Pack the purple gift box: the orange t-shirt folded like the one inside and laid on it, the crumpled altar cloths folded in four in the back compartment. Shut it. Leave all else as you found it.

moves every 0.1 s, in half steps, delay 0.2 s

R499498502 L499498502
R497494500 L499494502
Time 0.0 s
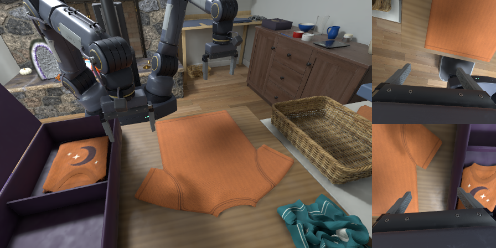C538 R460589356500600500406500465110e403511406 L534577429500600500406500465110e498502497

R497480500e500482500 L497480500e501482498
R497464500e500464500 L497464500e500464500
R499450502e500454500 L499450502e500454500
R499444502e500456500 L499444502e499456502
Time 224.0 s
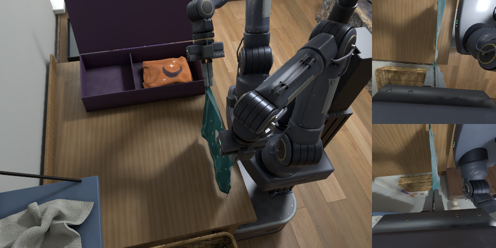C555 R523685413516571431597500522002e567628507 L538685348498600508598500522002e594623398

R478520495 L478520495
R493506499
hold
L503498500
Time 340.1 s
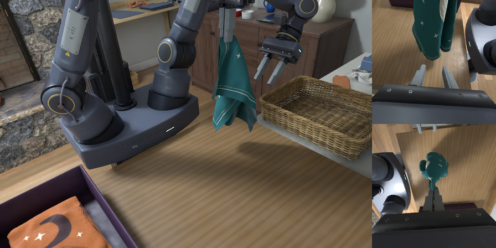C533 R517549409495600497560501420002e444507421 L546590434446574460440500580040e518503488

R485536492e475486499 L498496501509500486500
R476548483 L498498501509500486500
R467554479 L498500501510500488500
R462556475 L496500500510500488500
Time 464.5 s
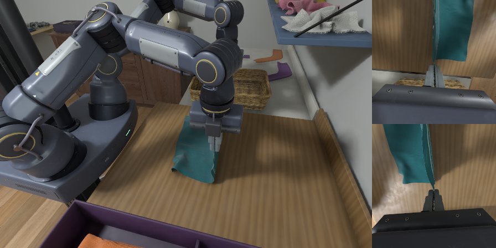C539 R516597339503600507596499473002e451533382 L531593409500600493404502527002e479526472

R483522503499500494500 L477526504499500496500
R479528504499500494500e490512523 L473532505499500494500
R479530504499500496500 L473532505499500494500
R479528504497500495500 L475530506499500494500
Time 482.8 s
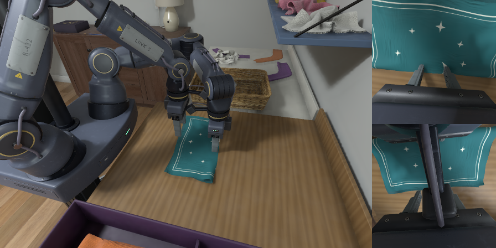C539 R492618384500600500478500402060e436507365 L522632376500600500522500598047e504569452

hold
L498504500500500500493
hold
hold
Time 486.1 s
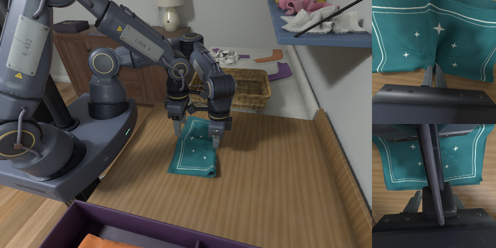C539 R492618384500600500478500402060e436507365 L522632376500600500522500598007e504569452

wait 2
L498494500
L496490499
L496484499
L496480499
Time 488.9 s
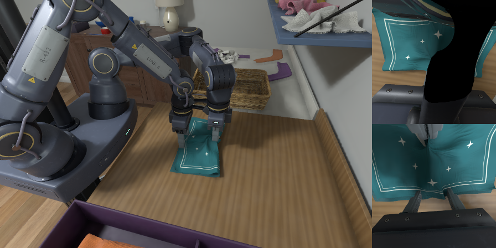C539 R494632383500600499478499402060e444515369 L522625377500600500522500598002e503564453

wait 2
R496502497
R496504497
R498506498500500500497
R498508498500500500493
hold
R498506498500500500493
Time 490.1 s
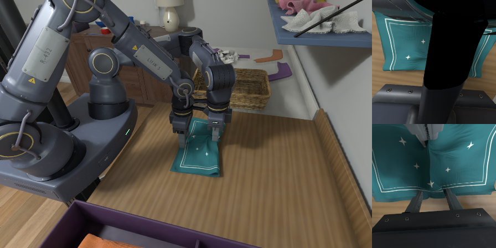C539 R494632383500600500478500402047e445515369 L522625377500600500522500598002e503564452

hold
R496506499500500500493
hold
hold
hold
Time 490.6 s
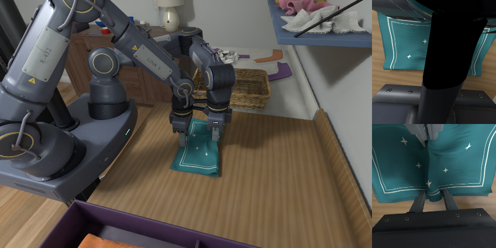C539 R494632383500600500478500402041e444515369 L522625377500600500522500598002e503564452

R496506499500500500493
hold
hold
R496504497
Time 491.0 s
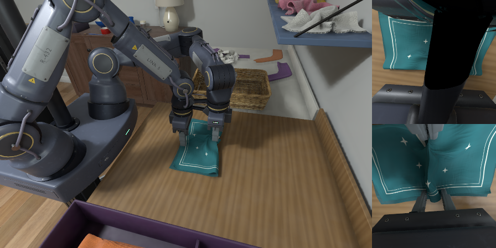C539 R494632383500600500478500402034e444514369 L522625377500600500522500598002e503564452

R496506497500500500492
hold
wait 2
R496506499500500502493
hold
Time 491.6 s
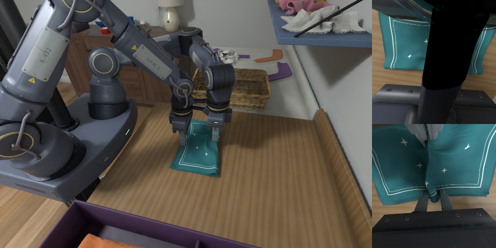C539 R494632383501600500478500402027e444514369 L522625377500600500522500598002e503564452

R498504500500500500500
hold
R496506499500500500493
hold
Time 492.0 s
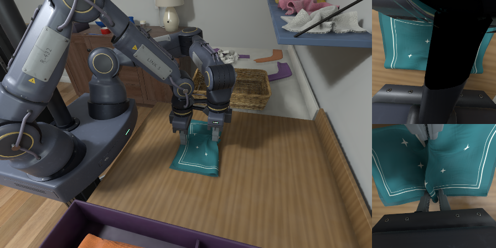C539 R494632383500600500478500402020e444515369 L522625377500600500522500598002e503564452

R496506497
hold
R496506497500500500495
hold
R496506497500500500497
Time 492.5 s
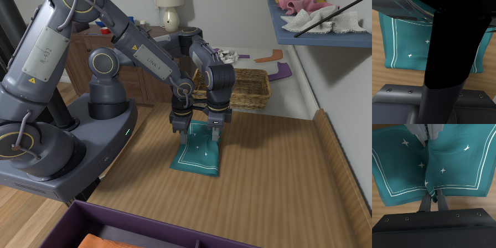C539 R494632383500600500478500402008e444514369 L522625377500600500522500598002e503564452

hold
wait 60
R496504497 L498498498500500498500
R496502497500500502500
R496500497
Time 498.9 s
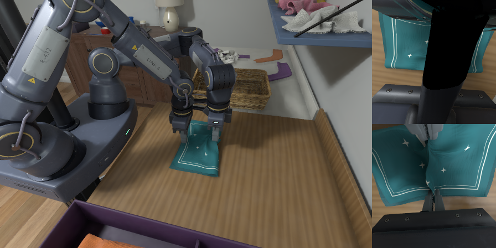C539 R494632383501600500478500402003e444514369 L522625377500600500522500598002e503564452

hold
hold
R498492500 L498494500
R498482500 L498488500e500502502
R498472500 L498484498
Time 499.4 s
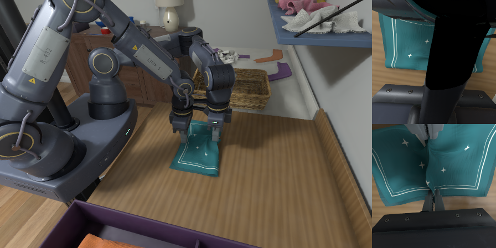C539 R494632383500600500478500402003e444514369 L522625376500600500522500598002e503563452

R498466500 L498482498
R498462498 L498478498
R498460500 L498474500
R498458500 L498472500
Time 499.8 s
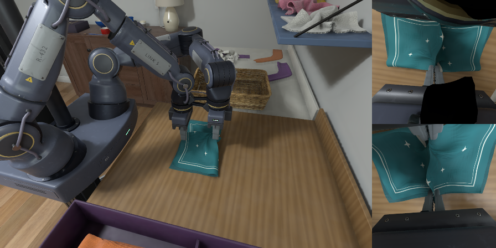C539 R494626383500600500478500402003e441511367 L522621376501600500522500598002e503562452

R498454500 L498466500
R498454498 L498464498e498488498
R498452498 L498460498e498488498
R498450500 L498458500
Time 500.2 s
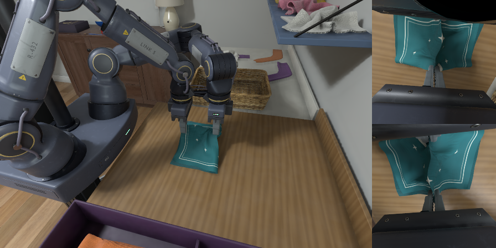C539 R494618383500600500478500402003e437507365 L522615376500600500522500598002e502558452

R498448500 L498456500
R498448500 L498454498
R496450497 L498452498
R498450498 L498450500e497482495
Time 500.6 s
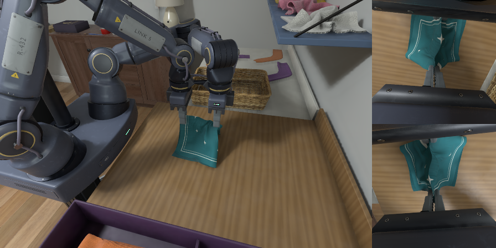C539 R494607383500600500478500402003e432503362 L522607376501600500522500598002e502554452

R498452500 L498450500e495480495
R498454500 L498452500e491466494
R496456499 L498452498e485452493
R498458500 L498452498e487460494
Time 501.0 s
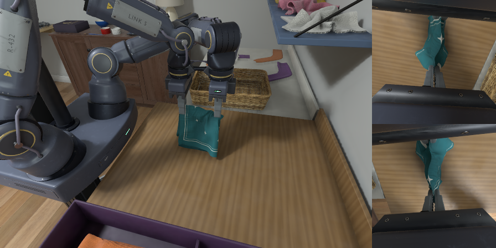C539 R494597383500600500478500402003e429501360 L522597376500600500522500598002e500548451

R498464500 L496456499
R498468500 L498462500e489472494
R496472499 L498468500e487466496
R498482498 L496478497e491476496
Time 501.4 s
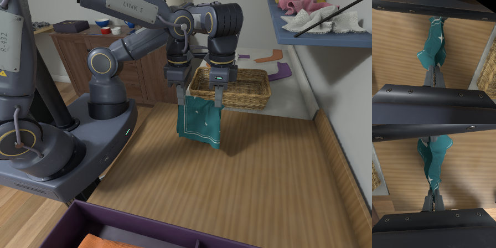C539 R494589383500600500478500402003e426499358 L522587376500600500522500598002e497541450

Le496492499
hold
hold
hold
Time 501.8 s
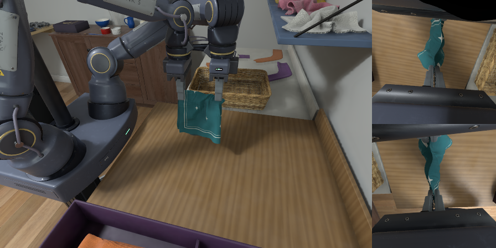C539 R494586383500600500478500402003e426499357 L522584376500600500522500598002e496537449

hold
hold
hold
hold
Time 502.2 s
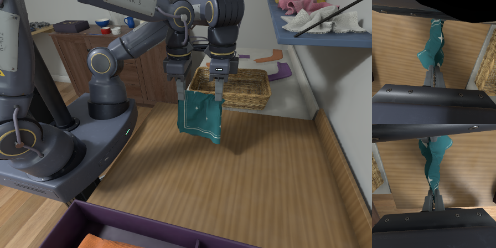C539 R494586383500600500478500402003e426499357 L522584376501600500522500598002e496537449

hold
hold
hold
hold
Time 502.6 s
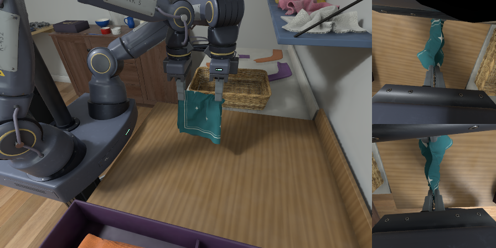C539 R494586383500600500478500402003e426499357 L522584376501600500522500598002e496537449

R504498491496496499500 L507496495498496500500
R512496480494492497500 L516492489494492497500
R519496473492488497500 L521490483492488497500
R522496469492488497500 L522490481492486497500
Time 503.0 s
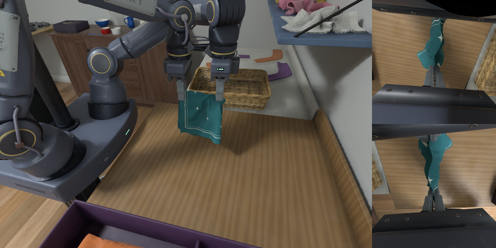C539 R496586381500600498481498402003e426499357 L524583375501600498519502598002e496537449

R522496467492486497500 L524490482491486496500
R525494462491484496500 L526490480491484496500
R525494462491484496500 L526488480491484496500
R527494460489484496500 L528488479491484494500
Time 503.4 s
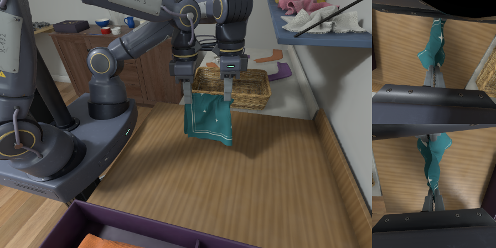C539 R501585375503600492491492401003e429500356 L529582372504600492509508599002e496537447

R530492459489482494500 L531486477489482494500
R532492457489480494500 L531486475489480494500
R535492453489480494500 L531486475489480496500e505506485
R535492453489480494500 L531486475487480496500e507510485
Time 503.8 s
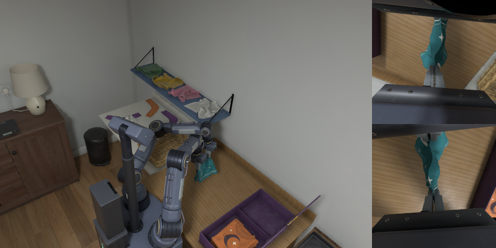C537 R538813554517599497581485444003e501730486 L554809577517599498419515556002e469767592

R561492501497480486500 L539486512497480486500
R561490501496480487500 L541486511497478486500
R565490501496478487500e513508513 L543486510497478486500
R566492503497476486500 L543488510497478486500
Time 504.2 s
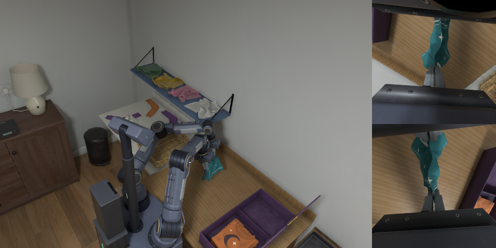C537 R551812554526596498587475457003e504731487 L562806580526596499413524543002e472768591

R569490504496476484500 L543486510497478486500
R568488502496478484500 L541486511497478486500
R569488504496478484500 L543486510496476484500
R570488505497476486500 L545488509496476484500
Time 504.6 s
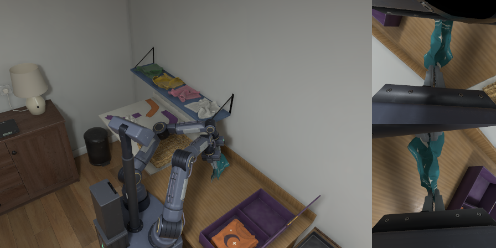C537 R565810555536593500590465473003e508732488 L572804582536593501410534528002e475768589

R570488505497476486500 L545488509496476484500e524510490
R570486505496476484500 L544488507496476484500
R571486507496476484500 L542488508496476484500
R569486508496476484500 L544488507497478486500
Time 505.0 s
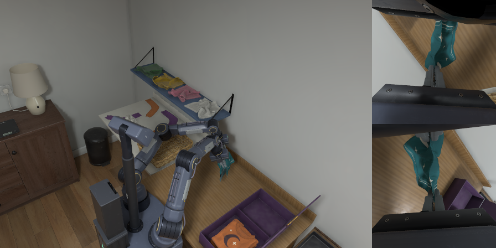C537 R580808556545589505589455489003e513734489 L581802584545589506411545511002e479769587

R566488507497478486500 L543490505496478487500
R567486509497478486500 L543490505497478486500
R567486509497478486500 L541490506497478486500
R564486508497478486500 L540490504497478486500
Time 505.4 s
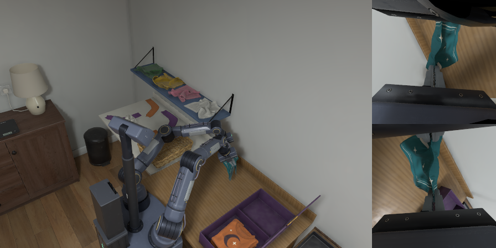C537 R594805558553584511584446505003e519737490 L590800586553584511416553495002e483769583

R564486508497478486500 L538492505497478486500
R561486510497478486500 L538490504497478486500
R558486509498480487500 L537490502497480486500
R554486509498482487500 L537492502496482487500
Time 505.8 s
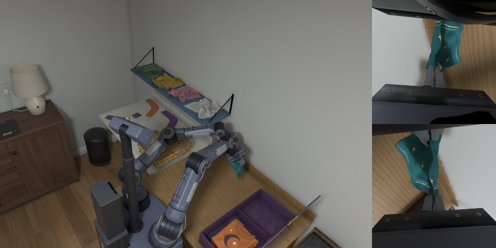C537 R608803561559579518577439519003e526740490 L599798587558579518423561481002e488770578

R554486509498482487500 L535494503496482488500
R552486510496482488500 L532492502498482487500
R549488509496482488500 L531494500499482489500
R542488508499484489500 L528494502497484490500
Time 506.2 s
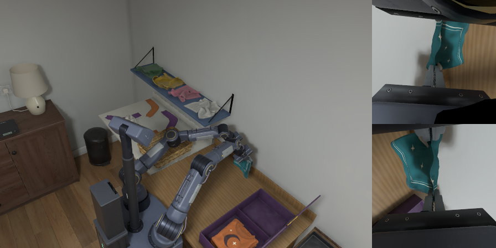C537 R620800563562574524568433530003e532743490 L607797588562574524432567469002e493771573

R539488507499486489500 L527494500497486490500
R538488508498486492500 L525494501498486492500
R533492508498488492500 L522494500498488492500
R530492505499490494500 L520496499498490492500
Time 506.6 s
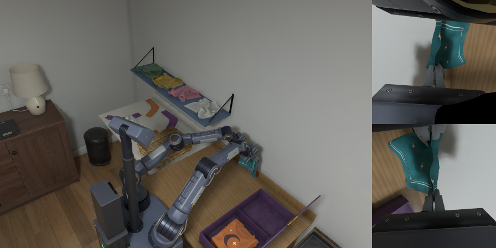C537 R629798565564571530559430539003e538747489 L613796588564571530440570461002e499772567

R515494504500494496500 L509496500
hold
R497498499 L496498500500498500500
hold
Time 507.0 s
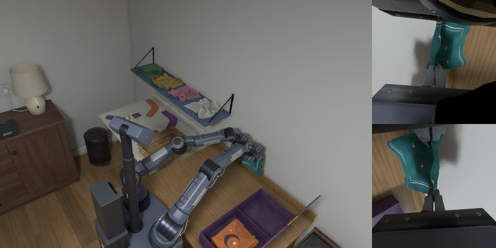C537 R633798566565569532556428542003e541750489 L616796588565569532445572458002e502774563

hold
hold
hold
R496498500 L495498498
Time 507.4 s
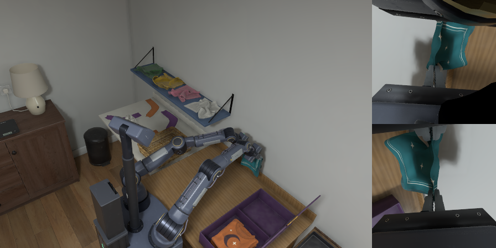C537 R633798566565569532555428542003e541750489 L616796589565569532445572457002e502774563

hold
R496496500
hold
hold
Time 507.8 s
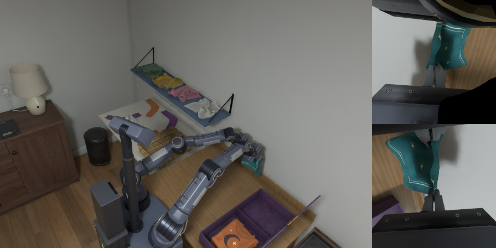C537 R633797566565569532555428542003e541750489 L616796588565569532445572457002e501773563

hold
hold
B499494500
B498483500
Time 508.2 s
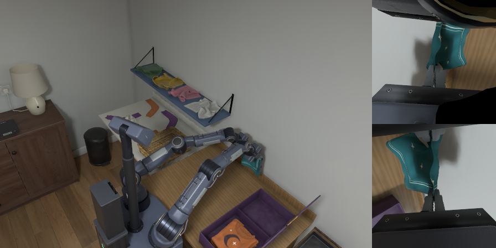C537 R633797566565569532555428542003e541749489 L616796588565569532445572457002e501773563

B496469500
B494457499
R501500493 B492448499
B492441500
